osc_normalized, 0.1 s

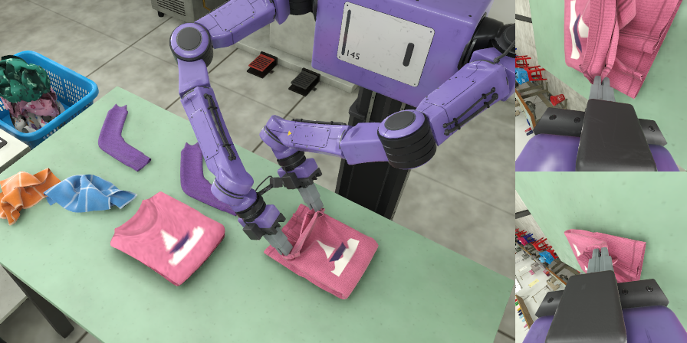R 488 -16 866, -6 63 -77, -1 -78 -63, 3. L 338 -14 866, 14 63 -77, -1 -77 -64, 3. Base. Camera 1013 258 1835, -54 -36 -76, -55 84 0

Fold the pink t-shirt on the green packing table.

[0.000, -0.010, -0.013, 0.000, 0.000, 0.000, 0.98, -0.002, -0.004, -0.014, 0.017, -0.001, -0.013, 0.98, 0.000, 0.000, 0.000]
